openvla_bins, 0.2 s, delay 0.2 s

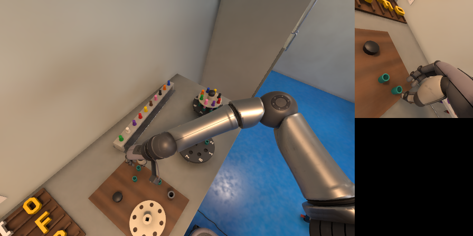R -144 165 576, -8 61 79, -96 -25 10, 19, tips 12 23 105, 21 55 106, 5 55 105, -8 34 55. Base. Camera 630, 8 -61 -79

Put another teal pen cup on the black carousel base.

128 135 136 128 128 128 93 128 128 128 128 128 128 128 128 128 128 128 128 128 128 128
